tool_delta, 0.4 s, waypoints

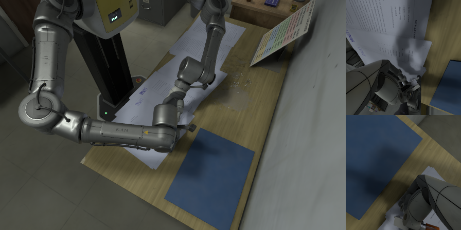R 14 749 356, 30 75 59, -34 67 -67, 0, tips 22 47 87, 19 50 134, 7 47 81, -11 43 71. L -3 695 386, -9 22 -97, 59 -77 -23, 18, tips 15 -32 135, 26 -66 136, 7 -67 136, -11 -47 60. Base. Camera 761, 0 85 53, 100 0 0

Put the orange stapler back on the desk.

R499504505500500500500t500501500i498511503m500501500r500500500 L500500501500500500485t503471490i498514495m499514494r500500500 B500500500
